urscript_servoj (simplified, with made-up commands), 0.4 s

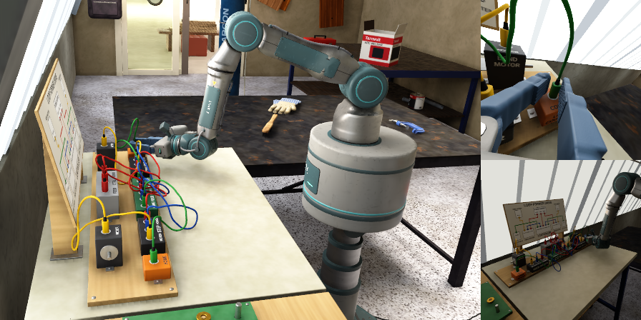R joints 2 64 106 -152 72 -7, 735 -139 67, 87 -48 -15, -48 -88 4, 20. Torso joints 250. Base. Camera 630 1396 655, -15 -91 -38, -99 13 7
servoj([0.0416, 1.1165, 1.8479, -2.6604, 1.2619, -0.1221])
rq_move(199)
set_torso([0.250])
set_base([0.000, 0.000, 0.0000])

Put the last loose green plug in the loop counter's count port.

servoj([-0.0248, 1.0222, 2.0321, -2.5919, 1.3254, -0.0571])
set_base([0.000, 0.000, -0.0002])
